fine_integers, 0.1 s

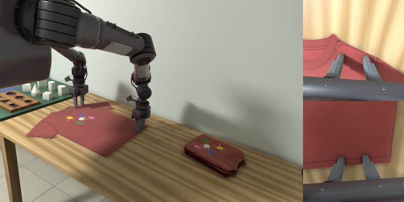R 582 -194 15, 0 0 -100, 100 0 0, 38. L 581 244 16, 0 0 -100, 100 0 0, 41. Base. Camera -310 -693 581, 83 42 -37, 49 -86 12
58184,-19375,1469,-22224,-22197,13,3825,58132,24407,1597,22192,22233,7,4101,0,0,0

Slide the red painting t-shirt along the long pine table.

58150,-19398,1182,-22221,-22189,21,3802,58207,24398,1305,22189,22237,8,4101,0,0,0
